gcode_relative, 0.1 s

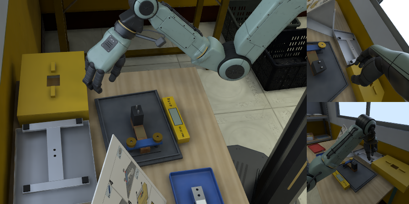R 551 252 157, 15 -6 -99, 42 91 1, 39, tips 20 27 149, 30 85 150, 8 85 150, -13 48 80. Base. Camera 207 970 951, 17 -65 -74, -94 -33 8

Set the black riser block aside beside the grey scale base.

G91 G1 X-15.2 Y1.8 Z-1.4 A0.6 B1.1 C-3.9 S38.9
